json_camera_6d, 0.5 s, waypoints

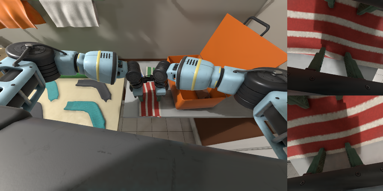R 90 3 604, 3 54 84, -3 -84 54, 47. L -13 4 601, 16 53 83, 2 84 -54, 46. Base. Head 9 57. Camera 1307, 0 -54 -84
{"right": {"position": [0.090, 0.003, 0.604], "rotation": [-0.999, 0.039, 0.010, -0.028, -0.840, 0.542], "gripper": 0.047}, "left": {"position": [-0.013, 0.004, 0.601], "rotation": [0.987, -0.101, -0.128, 0.017, 0.843, -0.537], "gripper": 0.046}, "base": [0.000, 0.000, 0.000], "head": [0.160, 0.999]}

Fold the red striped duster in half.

{"right": {"position": [0.090, 0.005, 0.607], "rotation": [-0.999, 0.039, 0.010, -0.027, -0.840, 0.542], "gripper": 0.047}, "left": {"position": [-0.013, 0.006, 0.604], "rotation": [0.987, -0.102, -0.128, 0.018, 0.844, -0.537], "gripper": 0.050}, "base": [0.000, 0.000, 0.000], "head": [0.160, 0.998]}
